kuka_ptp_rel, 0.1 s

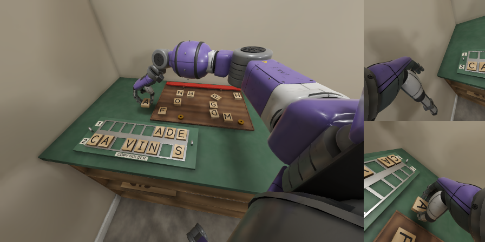R joints 110 49 -89 75 102 -49 -26, 629 -223 79, 1 1 -100, 70 71 2, 35, tips 15 22 124, 24 72 125, 6 71 125, -10 42 57. L joints 83 39 -16 114 47 -115 30, 525 251 247, 0 0 -100, -100 0 0, 96, tips 15 12 123, 21 -106 124, 4 -106 125, -13 -107 122. Torso joints 416. Base. Head -40 47. Camera 152 -51 447, 52 -44 -73, -64 -76 0

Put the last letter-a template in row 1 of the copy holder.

R: PTP_REL {A1 0.26, A2 -1.48, A3 -0.74, A4 1.86, A5 -3.46, A6 1.14, A7 5.11}
R: GRIP(20.1)
L: PTP_REL {A1 -0.18, A2 0.00, A3 -0.04, A4 0.00, A5 -0.07, A6 0.11, A7 0.00}
